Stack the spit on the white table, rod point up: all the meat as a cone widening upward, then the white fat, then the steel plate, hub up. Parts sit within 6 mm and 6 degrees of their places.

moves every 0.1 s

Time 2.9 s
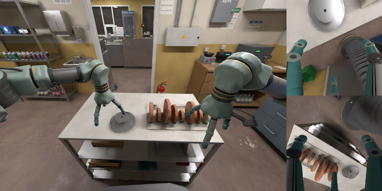C535 R561586315500600500400500496142t500418647i571541647m429541647e622549291 L451601352499600500600501504142t500582647i571459647m429459647e399535305

R499499499 L499499499
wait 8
R500497498t500501500i499500500m501500500 L498498498500498500500
R500493498t500509500i492496500m508496500 L491495499498489499500
R499488498t500512500i490494500m510494500 L483491499496478498500
R499488498t500511500i491494500m509494500 L476488500494468497500
Rt500508499i491495499m509495499 L473487500493464496500
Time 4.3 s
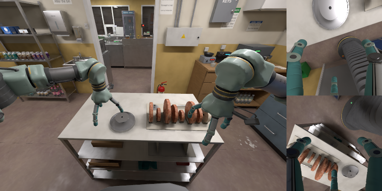C535 R561583315500600500400500496125t500429647i561535647m439535647e622548291 L448599352501600497598500521142t500582647i571459647m429459647e396535304

Rt500506500i491495500m509495500 L471487500493462496500
Rt500505500i491495500m509495500 L471487500493462496500
Rt500506500i490494500m510494500 L472486500493462496500
Rt500507500i490494500m510494500 L472486500493462497500
Rt500508500i490494500m510494500 L472486500493462497500
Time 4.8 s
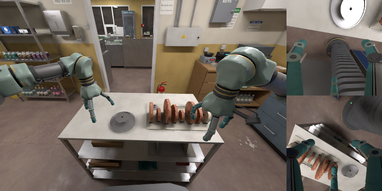C535 R561582315500600500400500496098t500439647i548528647m452528647e622547291 L438594352510599490575499566142t500582647i571459647m429459647e391535300

Rt500508500i490494499m510494499 L471487499492462497500
Rt500508500i490494495m510494495 L471487499493462496500
Rt500508500i490494491m510494491 L471487499493462496500
Rt500508500i489493487m511493487 L472487500493462496500
Rt500511496i490494490m510494490 L472487499492462496500
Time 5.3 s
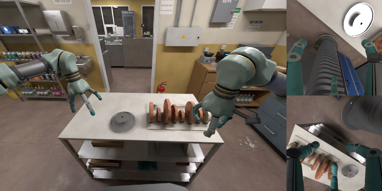C535 R561582315500600500400500496065t500451647i532518639m468518639e622547291 L427589353520597488534504594142t500582647i571459647m429459647e385536295

Rt500512492i490494494m510494494 L472487499492462497500
Rt500512489i491495498m509495498 L472487499493462497500
Rt500512489i495497499m505497499 L472487499493462497500
Rt500510493i496498500m504498500 L472486499493462496500
Rt500508497 L472486499493462496500
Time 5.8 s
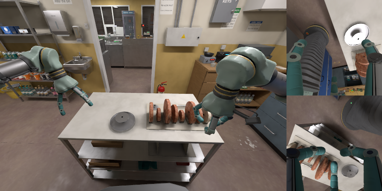C535 R561582315500600500400500496036t500470634i521512633m479512633e622547291 L417585353530595492484514598142t500582647i571459647m429459647e379537290

Rt500506499 L472486499493462496500
Rt500505500 L473487499493462496500
Rt500499501 L474487498493464497500
Rt500503500 L481490498495474498500
L489494498497485499500
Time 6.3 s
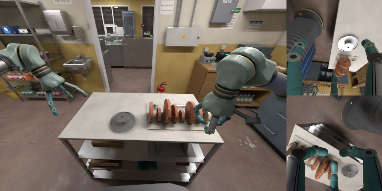C535 R561582315500600500400500496031t500475633i519511633m481511633e623547291 L407580354537593500441524577142t500582647i571459647m429459647e374538285

hold
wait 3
L501499498500500500500
hold
R500498498
L500498499
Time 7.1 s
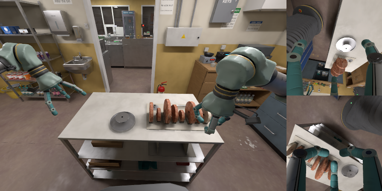C535 R561582315500600500400500496029t500478633i519511633m481511633e623547291 L406580354537593500437525574142t500582647i571459647m429459647e373538284

R501498498
hold
hold
hold
B500499501
B502493509
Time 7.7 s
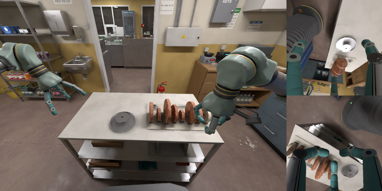C535 R561582315500600500400500496029t500478633i519511633m481511633e623547291 L405580354537593500437525574142t500582647i571459647m429459647e374538284

B506482523
B511469541
B516457555
B520449566
B522444572
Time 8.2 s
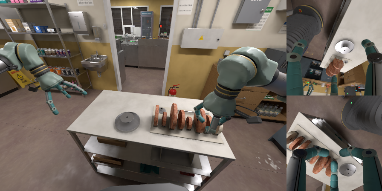C535 R562582316500600500400500496029t500478633i519511633m481511633e623547287 L406579354537593500437525574142t500582647i571459647m429459647e374538288

B522443575
B521445572
B519451564
B515461551
B510473536
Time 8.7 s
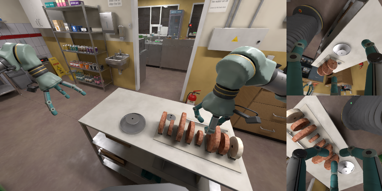C535 R561583315500600499400499496029t500478633i519511633m481511633e620547289 L405579354537593500437525574142t500582647i571459647m429459647e371538285

B505486519
hold
hold
L498499497
hold
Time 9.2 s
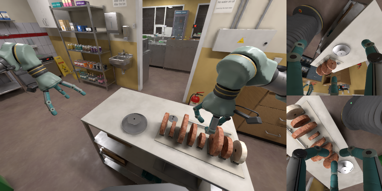C535 R561582315500600500400500496029t500478633i519511633m481511633e624547292 L406580354537593501437525574142t500582647i571459647m429459647e374538284

R503500501
hold
hold
hold
hold
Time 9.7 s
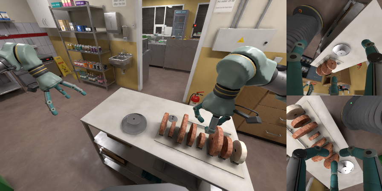C535 R561582315500600500400500496029t500478633i519511633m481511633e622547291 L405580354537593500437525574142t500582647i571459647m429459647e373538284

hold
hold
hold
hold
hold
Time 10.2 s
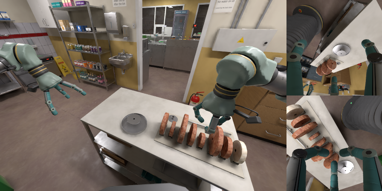C535 R561582315500600500400500496029t500478633i519511633m481511633e623547291 L405580354537593500437525574142t500582647i571459647m429459647e374538284

hold
R500499498500499501500
R499500497499497502500
R498501496498495503500
R498501495497494503500
R497502494496492504500e501502499
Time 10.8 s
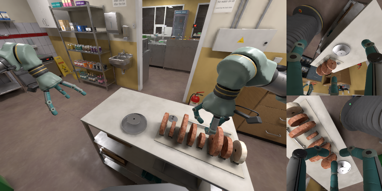C535 R560583314497600498400497491029t500478633i519511633m481511633e623548291 L405580354537593500437525574142t500582647i571459647m429459647e374538284

R496502494496491506500e502501497
R495502493495489508500e504501495
R494502492495488509500e504502495
R492502490495486511500e504504495
R491502489494486512500e505507495
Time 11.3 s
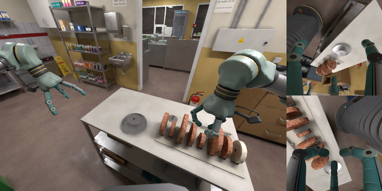C535 R558584312488599490404485477029t500478633i519511633m481511633e625548289 L405580354537593500437525574142t500582647i571459647m429459647e374538284

R489501489494485515500e505507494
R488499489494484517500e507507492
R486498488495484519500e507506491
R485496488496484521500e507508491
R483493488496484523500e507507491
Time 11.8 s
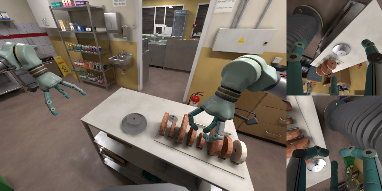C535 R552583307468592479417462459029t500478633i519511633m481511633e627551286 L405580354537593500437525574142t500582647i571459647m429459647e374538284

R482490489497485526500e507508490
R481487490497486528500e508508489
R480483492499488531500e508507487
R479478495500490533500e508506487
R480474499502493534500e509507486
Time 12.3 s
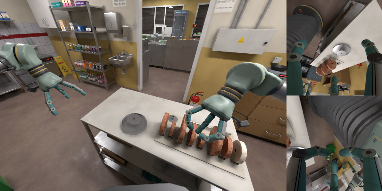C535 R544577304441574469445434448029t500478633i519511633m481511633e631553281 L405579354537593500437525574142t500582647i571459647m429459647e373537284

R481470503503496536500e508509486
R483466508504499537500e508508485
R487463514506503538500e509508484
R491460520507507538500e510508483
R496457528508512537500e509508483
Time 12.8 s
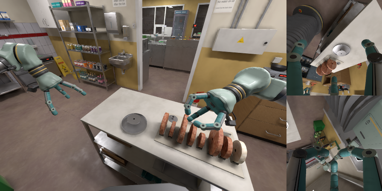C535 R537564309412540474481421442029t500478633i519511633m481511633e634556274 L405580354537593500437525574142t500582647i571459647m429459647e373538284

R502456535509517536500e509506482
R510457543509522535500e509505481
R519458550509526532500e509504480
R529463556509531529500e508504480
R540468561508535526500e508504479
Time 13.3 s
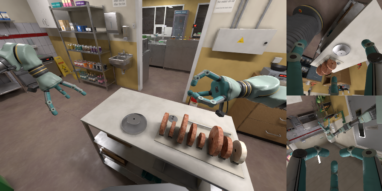C535 R542547328400500506497424435029t500478633i519511633m481511633e638558266 L405580354537593500437525574142t500582647i571459647m429459647e373538284

R550476565507538522500e508504479
R560484567504541518500e507503479
R570494566501544513500e507502479
R579504564498545509500e506501478
R586514559496546504500
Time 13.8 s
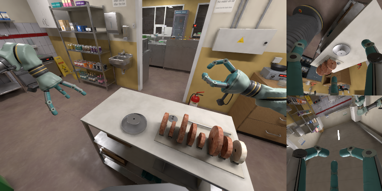C535 R567542355420479556477425439029t500478633i519511633m481511633e641559257 L405580354537593500437525574142t500582647i571459647m429459647e373538284

R591523553493546499500
R592527546490545494500
R588529537488543489500
R580528528486539486500
R571527518484534483500
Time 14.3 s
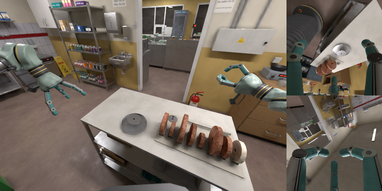C535 R602554373462495592442424472029t500478633i519511633m481511633e642558250 L405580354537593500437525574142t500582647i571459647m429459647e373538284

R563527510482528482500
R556530501479523481500
R549533494476518480500
R542534488474514480500
R534535485473509479500
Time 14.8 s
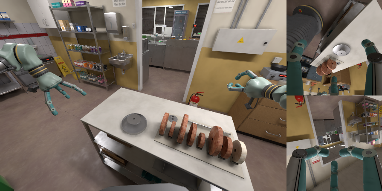C535 R624567373492528596421439512029t500478633i519511633m481511633e643557247 L405580354537593500437525574142t500582647i571459647m429459647e373538284

R527534485473505479500
R520533488472500479500e497505518 Le502501503
R514532492472495478500
R507531496472491478500
R502528499473487478500
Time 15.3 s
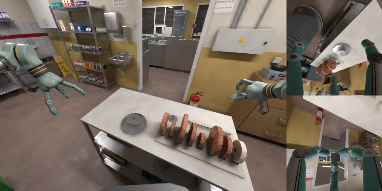C535 R631581369503561579408471526029t500478633i519511633m481511633e642557253 L405580354537593500437525574142t500582647i571459647m429459647e373538284

R497524501474483479500
R493520501475480480500
R490517499476478481500
R488514498477476483500
R486511496478474484500e483502539
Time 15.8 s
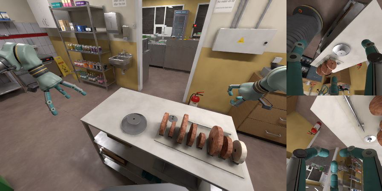C535 R629589369503583556400501503029t500478633i519511633m481511633e637558266 L405580354537593500437525574142t500582647i571459647m429459647e373538284

R485508496479473485500e482502539
R485505495481472487500e482503536
R485504495482472488500e482501533
R486501495483472489500e481500533
R486499495485472490500e481500532
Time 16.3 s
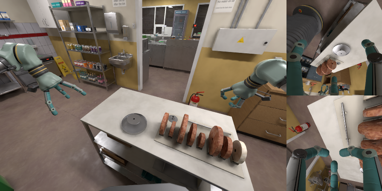C535 R623592367501594534407513465029t500478633i519511633m481511633e632559279 L405580354537593500437525574142t500582647i571459647m429459647e373538284

R487497495486472491500
R487497496487473492500
R488496496488474493500
R489495497489476494500
R491494497491477495500
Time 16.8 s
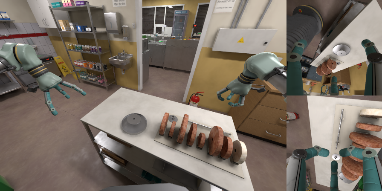C535 R618592365501598518427513433029t500478633i519511633m481511633e626558288 L405580354537593500437525574142t500582647i571459647m429459647e373538284

R492494497492479496500e485498519
R493494498493480496500e486500518
R493495498494482497500e486501517
R494495499495484497500
R495496499496487497500
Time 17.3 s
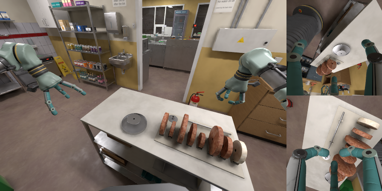C535 R616590365502600510446509416029t500478633i519511633m481511633e622557293 L405579354537593500437525574142t500582647i571459647m429459647e373538284

R496496499496489498500
R497496499497491498500
R498497498498493499500
hold
R499498498
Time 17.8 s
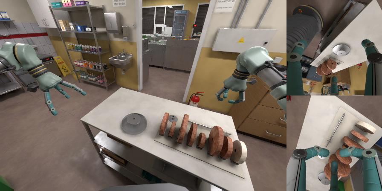C535 R615589365503600507456507411029t500478633i519511633m481511633e620556295 L405580353537593500437525574142t500582647i571459647m429459647e373538284

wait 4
R499498499
hold
hold
R500519499
R500539499
R501558499
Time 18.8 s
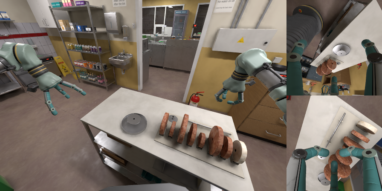C535 R615593365503600506456507411029t500478633i519511633m481511633e620558295 L405580353537593500437525574142t500582647i571459647m429459647e373538284

R502564500500499500500
R502566501
R502567502
R502567502
R502567503
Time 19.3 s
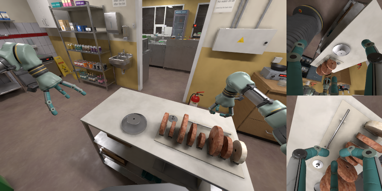C535 R616619366503600506457507410029t500478633i519511633m481511633e620573293 L405580353537593500437525574142t500582647i571459647m429459647e373538284

R501566503
R502563502
R501546501
hold
R500509499
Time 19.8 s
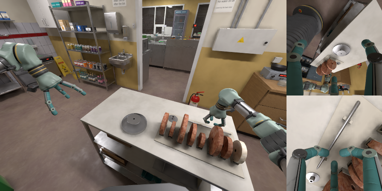C535 R616641367503600506457507410029t500478633i519511633m481511633e617584292 L405580353537593500437525574142t500582647i571459647m429459647e373538284

hold
hold
hold
R500509499
R501521499
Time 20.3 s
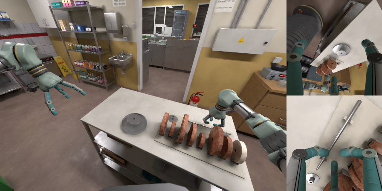C535 R616642367503600506457507410029t500478633i519511633m481511633e616584292 L405580353537593500437525574142t500582647i571459647m429459647e373538284

R501532500
R501537500
R501533501
R500527500
R500516500
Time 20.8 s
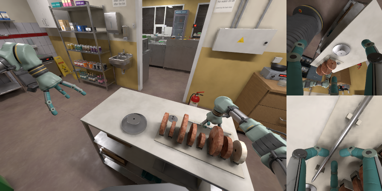C535 R617654368503600506457507410029t500478633i519511633m481511633e613590293 L405580353537593500437525574142t500582647i571459647m429459647e373538284

hold
hold
hold
hold
Rt500504500i495497500m505497500
hold
